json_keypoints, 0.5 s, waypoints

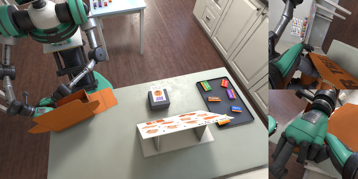R 557 -114 46, 8 -2 -100, 7 100 -2, 32, tips 17 22 124, 24 69 125, 6 69 125, -10 40 57, -21 39 60. L 506 -151 44, 43 -40 -81, 40 89 -22, 90, tips 16 8 123, 24 -97 125, 6 -97 125, -10 -41 68, -22 -39 60. Base. Camera 1030 304 927, -50 11 -86, 28 96 -4
{"right": {"points": [547.8, -111.2, 165.3, 555.4, -139.9, 46.2, 558.9, -88.1, 45.2], "thumb": [16.7, 22.3, 123.8], "index": [24.1, 69.1, 125.2], "middle": [5.9, 69.2, 125.0], "ring": [-10.1, 39.9, 57.0], "little": [-21.4, 39.2, 59.7]}, "left": {"points": [454.4, -103.7, 141.0, 528.5, -102.5, 31.7, 484.3, -200.3, 56.1], "thumb": [15.7, 7.9, 123.5], "index": [23.7, -97.2, 125.2], "middle": [6.2, -97.2, 125.3], "ring": [-10.0, -41.0, 67.7], "little": [-21.7, -39.3, 60.0]}, "base": [0.0, 0.0, 0.000]}

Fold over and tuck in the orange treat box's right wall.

{"right": {"points": [552.0, -115.2, 144.6, 554.4, -141.9, 25.3, 557.5, -94.7, 24.2], "thumb": [15.6, 26.9, 124.2], "index": [24.1, 69.0, 125.2], "middle": [5.9, 69.0, 124.9], "ring": [-10.6, 42.3, 77.7], "little": [-21.7, 39.4, 58.8]}, "left": {"points": [456.9, -111.1, 136.2, 527.1, -119.1, 28.0, 487.5, -203.6, 51.3], "thumb": [12.6, -22.8, 125.4], "index": [23.7, -97.7, 125.3], "middle": [6.2, -97.4, 125.3], "ring": [-9.2, -38.7, 63.3], "little": [-21.5, -39.3, 60.0]}, "base": [0.0, 0.1, 0.001]}
